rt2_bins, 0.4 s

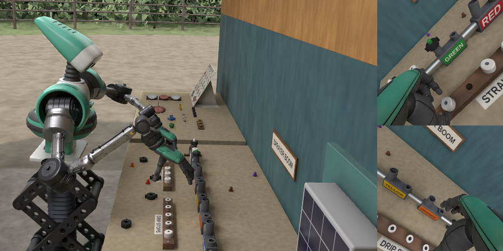R 450 -443 1029, 0 0 -100, 100 1 0, 96, tips 15 -12 123, 21 106 124, 4 106 125, -13 107 122, -28 104 102. L 440 128 907, 1 0 -100, -98 19 0, 23, tips 15 -21 124, 15 -73 125, 6 -44 74, -10 -40 66, -21 -39 60. Base. Camera 408 -1854 1632, 6 96 -28, 100 -5 4

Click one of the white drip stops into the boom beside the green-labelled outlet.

0 128 128 128 128 128 128 0 128 128 128 128 128 128 128 128 128 128 128 128 128 128 128 128 127 119 128 128 128 210 128 125 128 128 131 128 128 128 128 128 128 128 128 128 128 128 128 128
